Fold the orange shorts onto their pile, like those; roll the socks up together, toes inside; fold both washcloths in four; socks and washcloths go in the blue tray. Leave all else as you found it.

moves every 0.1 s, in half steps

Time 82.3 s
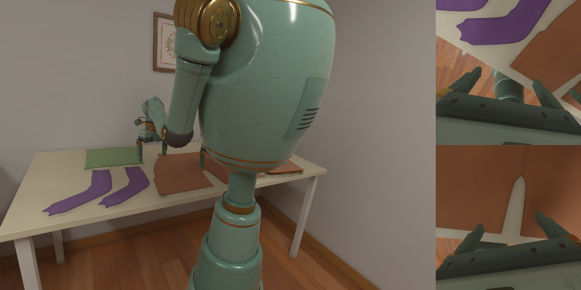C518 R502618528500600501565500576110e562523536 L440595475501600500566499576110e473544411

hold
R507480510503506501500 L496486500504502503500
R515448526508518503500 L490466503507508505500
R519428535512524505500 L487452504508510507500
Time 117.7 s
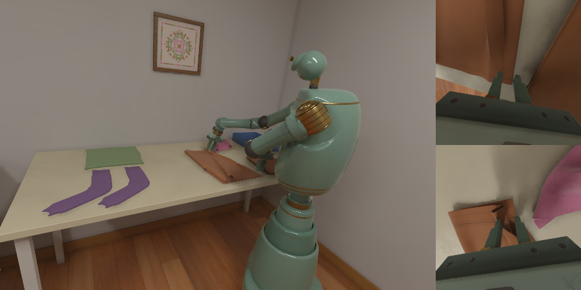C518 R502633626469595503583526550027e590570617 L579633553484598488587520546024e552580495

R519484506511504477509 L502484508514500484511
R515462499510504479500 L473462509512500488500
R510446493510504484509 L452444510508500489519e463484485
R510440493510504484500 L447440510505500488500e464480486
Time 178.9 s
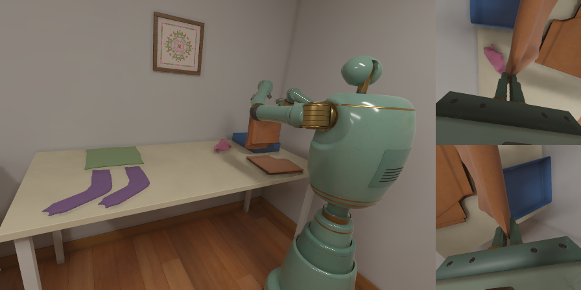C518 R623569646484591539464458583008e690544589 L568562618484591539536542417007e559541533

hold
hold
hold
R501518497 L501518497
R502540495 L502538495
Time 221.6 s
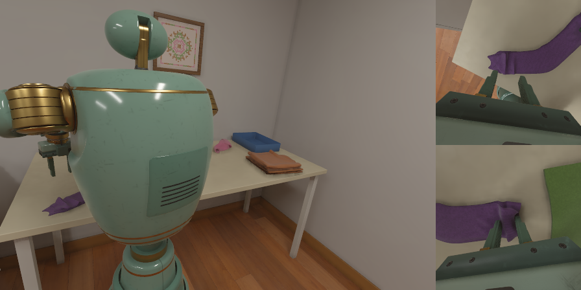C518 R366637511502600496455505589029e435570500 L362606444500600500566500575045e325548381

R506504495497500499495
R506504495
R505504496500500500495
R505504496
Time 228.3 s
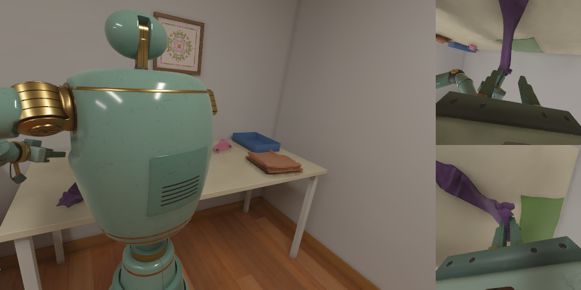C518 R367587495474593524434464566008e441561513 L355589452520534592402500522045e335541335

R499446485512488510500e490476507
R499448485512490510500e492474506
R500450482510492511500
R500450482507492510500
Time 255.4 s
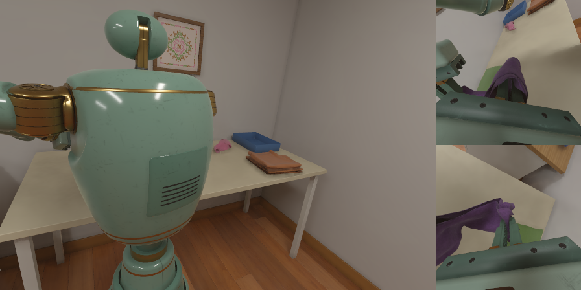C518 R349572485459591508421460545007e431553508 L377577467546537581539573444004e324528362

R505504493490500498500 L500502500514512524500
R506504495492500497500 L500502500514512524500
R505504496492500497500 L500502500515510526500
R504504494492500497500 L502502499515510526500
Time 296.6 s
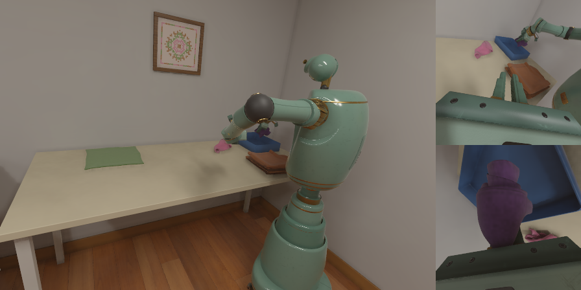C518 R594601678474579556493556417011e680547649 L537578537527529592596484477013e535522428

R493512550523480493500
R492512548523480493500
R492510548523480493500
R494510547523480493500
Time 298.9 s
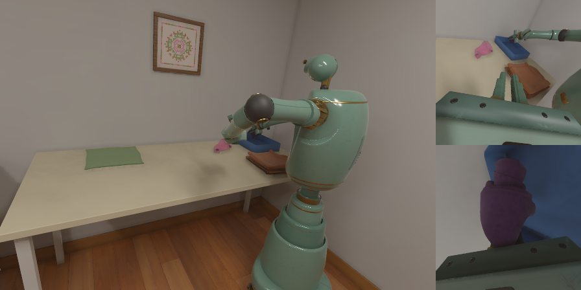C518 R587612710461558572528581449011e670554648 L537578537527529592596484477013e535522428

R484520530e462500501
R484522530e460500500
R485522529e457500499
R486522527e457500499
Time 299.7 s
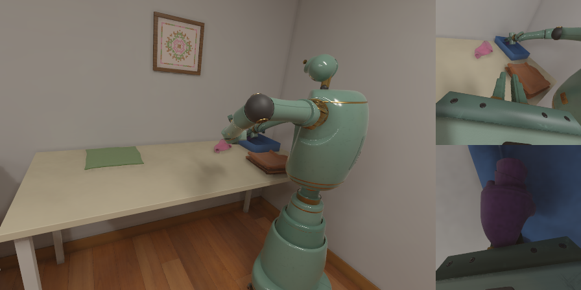C518 R581625721461558572528582449011e653555647 L537578537527529592596484477013e535522428

R498534505e468512489
R498530505e470514488
R499518503e480510492
Re495502498
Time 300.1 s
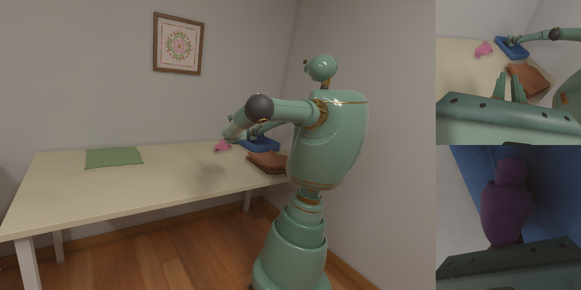C518 R580631722461558572528582449011e647558645 L537578537527529592596484477013e535522428

R502500499
hold
hold
R499498498501500502490
R499496498501500502510
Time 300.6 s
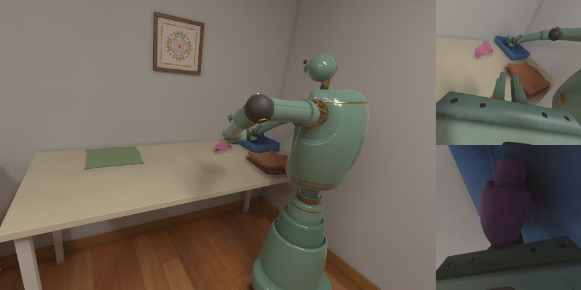C518 R580631722461558572527582449010e647558645 L537578537527529592596484477013e535522428

Re495490503
R500496500500500500510
R500494500
R502496499500500500511
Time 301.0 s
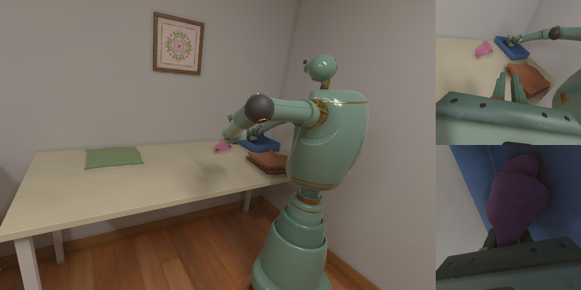C518 R580630722461557572527582449031e647556645 L537578537527529592596484477013e535522428

R500496500e495492503
R497496499e492490502
R493498495e491492500
R488498490
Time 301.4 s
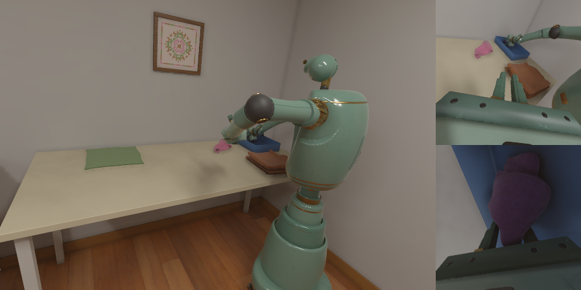C518 R579630722461557572527582449042e646555646 L537578537527529592596484477013e535522428

R484498490
R484498490
R486498489
R483498488
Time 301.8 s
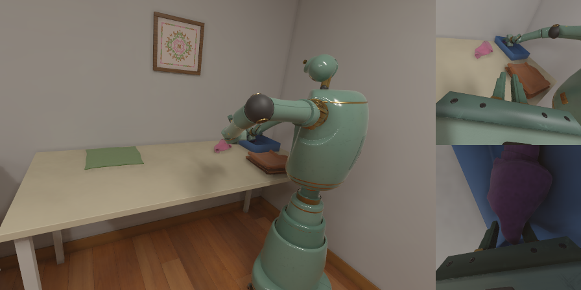C518 R576630720461557572527582449042e644555645 L537578537527529592596484477013e535522428

R484500490
R485500492
R486500489
R486496489
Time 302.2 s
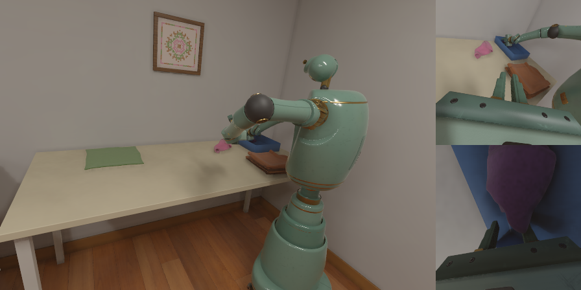C518 R572630718461557572527582449042e641555644 L537578537527529592596484477013e535522428

R494482487
R503466487
R507460488
R509462487
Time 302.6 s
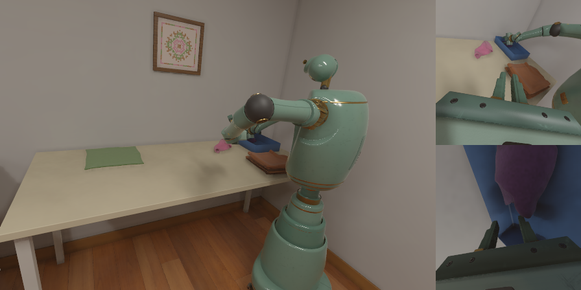C518 R572624715461557572527582449042e645550647 L537578537527529592596484477013e535522428

R509462487
R509460487499500498500
R514462480494500496500
R520462472488500493500
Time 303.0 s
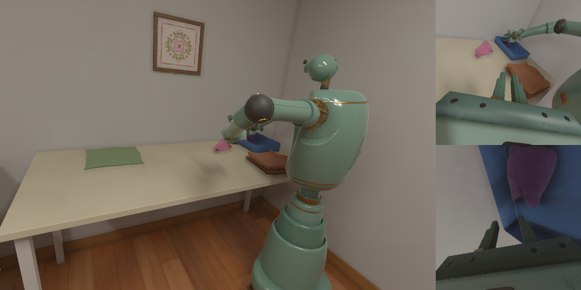C518 R574616711461559571528581448042e652544650 L537578537527529592596484477013e535522428

R523462469485500492500
R524462466485500492500
R524464466485500492500
R524464466484500490500
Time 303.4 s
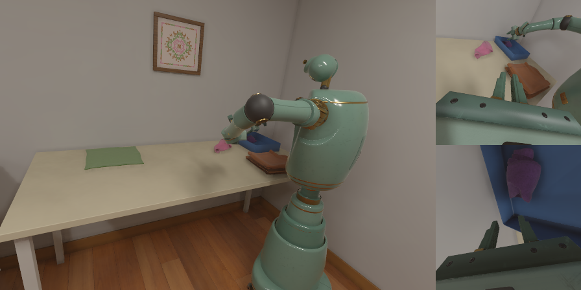C518 R579607704465569564532573440042e660535652 L537578537527529592596484477013e535522428

R522464467484500490500e521458503
R521466470485500492500e512444501
R515478481490500494500e500458500
hold
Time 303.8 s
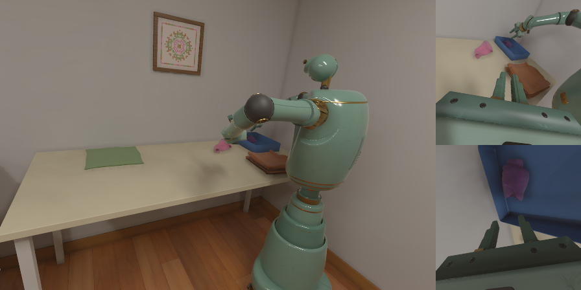C518 R583601698469576557537565433042e663526652 L537578537527529592596484477013e535522428

hold
hold
hold
hold
hold
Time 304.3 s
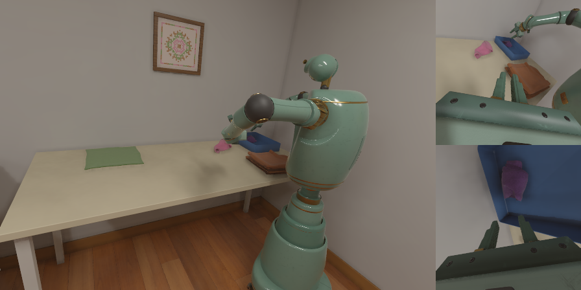C518 R583601698470577556537564433042e663526652 L537578537527529592596484477013e535522428

hold
R503498501
hold
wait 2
B501502500
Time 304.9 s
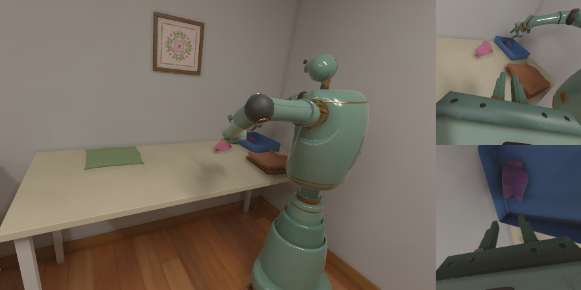C518 R584601698470577556537564433042e663526652 L537578537527529592596484477013e535522428

B504507498
B508516496
B512524494
R496498495500500500500 B515532492
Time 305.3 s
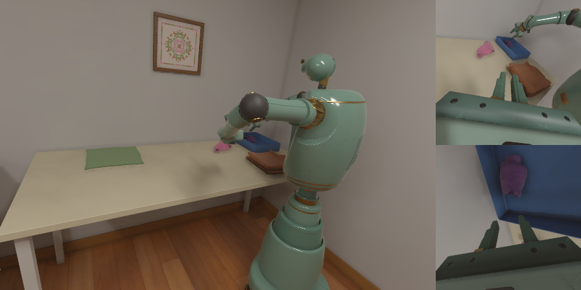C518 R580601695470577557536564432042e658526649 L531578535528529591596484476013e528522425

B519539490
B522544488
B525549487
B527554486
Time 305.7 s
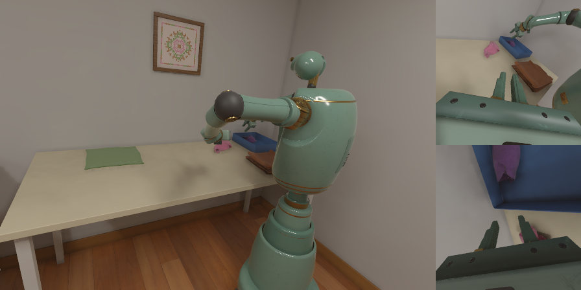C518 R569601688471577557534564431042e645526637 L516578529531529590595484473013e506522419

B528555486
B528556486
B528556485
B527553486
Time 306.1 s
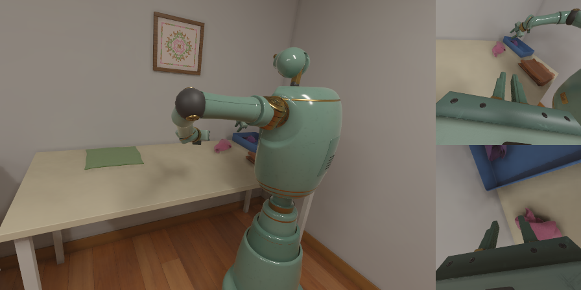C518 R551601676475577559531564430042e626526624 L490578520535529589593484468013e479522411

B526551487
B522545488
B520541489
B517535491
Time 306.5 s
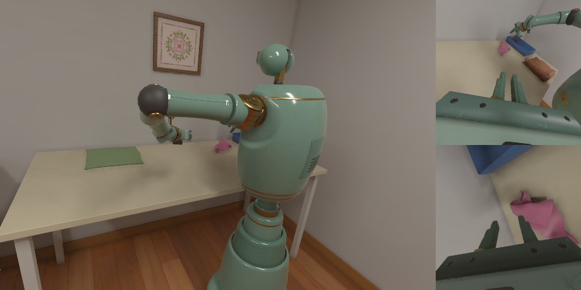C518 R539601669477577560528564429042e611526613 L473578515538529588592484465013e455522406

B513526494
B509518496
B505510497
hold
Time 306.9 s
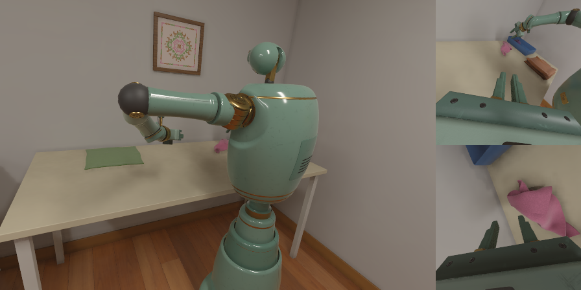C518 R531601665478577560527564428042e604526608 L462578512540529587592484463013e445522404

hold
hold
hold
hold
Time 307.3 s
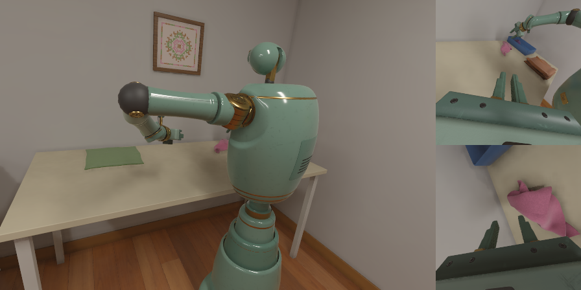C518 R532601665478577560527564428042e604526608 L463578512540529587592484463013e445522404

R498500487495508507503
R497502475489518514504
R494504470488522517500
R495504471488522517500
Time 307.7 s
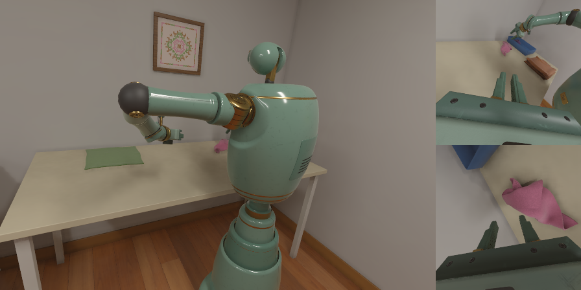C518 R531601661477578558513561422046e605526608 L463578512540529587592484463013e445522404

R495504471488520517500
R495504471488520517500
R494502470488522517503
R494502470488522517500
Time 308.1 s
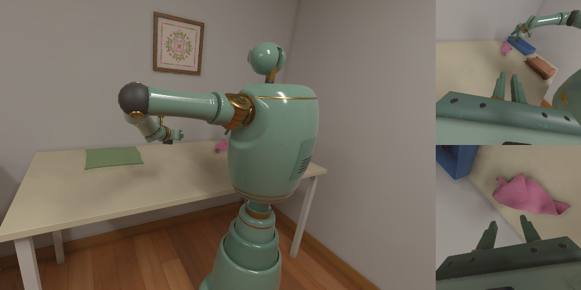C518 R529602654476580554493554416049e606527608 L463578512540529587592484463013e445522404

R495504471488520517500
R495504471488520517500
R495502471488522517500
R492504470488522517500
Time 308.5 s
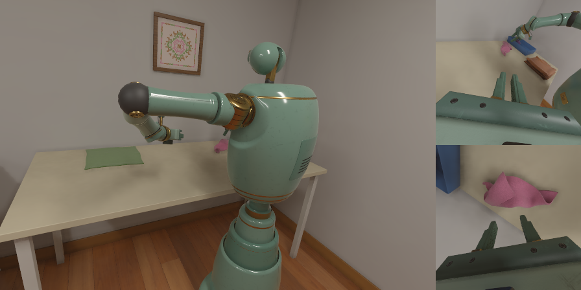C518 R528603648474582551472545415049e607528608 L463578512540529587592484463013e445522404

R490508471490522516503
R491512473493524512500
R492514475493526512500
R490516476493528512500
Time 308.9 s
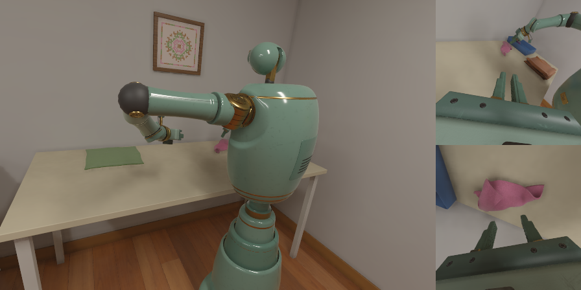C518 R526605643474582551455536418052e605529608 L463578512540529587592484463013e445522404

R490514476493528512500
R491514473493526512503
R491514473493526512500
R491516473493528512500
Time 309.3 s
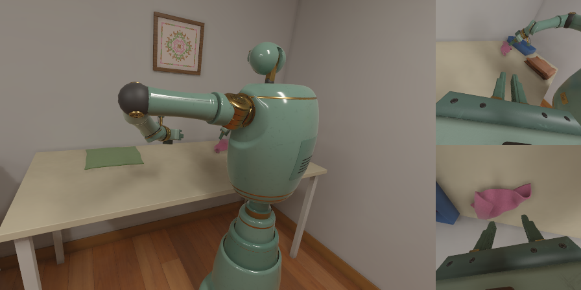C518 R524609637477583551433525430055e602532609 L463578512540529587592484463013e445522404

R489516474493526512500
R491516473493526512500
R491514473493528512500e476504501
R491514473492528511504
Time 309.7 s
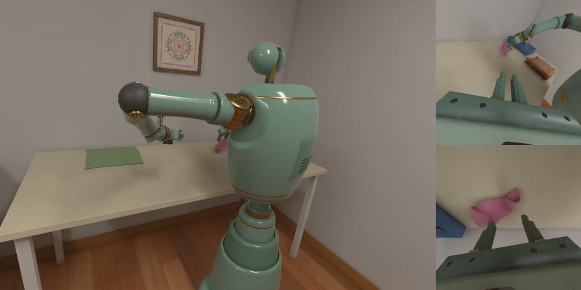C518 R522613631479583551418514444055e597534609 L463578512540529587592484463013e445522404

R489514474492526511500
R491516473493526512500
R489514474495526512500
R493514477494524510500
